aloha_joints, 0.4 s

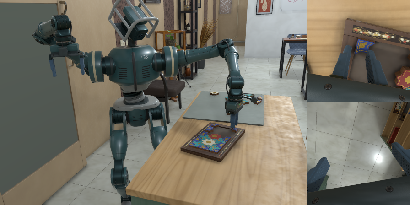R joints -25 134 46 93 -49 98 -147, 413 -291 1153, 0 0 -100, 0 100 0, 110. L joints -50 114 28 93 -75 65 63, 437 458 847, 1 0 -100, 75 -66 1, 27. Torso joints 329. Base. Camera 1574 -29 1384, -94 8 -32, 10 99 -5
[-0.878, 1.986, 0.488, 1.616, -1.310, 1.130, 1.106, 0.24, -0.432, 2.347, 0.809, 1.624, -0.861, 1.717, -2.559, 1.00, 0.329, 0.000, 0.000, 0.000]

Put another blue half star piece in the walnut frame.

[-0.481, 1.596, 0.376, 1.725, -1.576, 1.455, 0.851, 0.38, -0.433, 2.348, 0.809, 1.623, -0.861, 1.717, -2.559, 1.00, 0.329, 0.000, 0.000, 0.000]
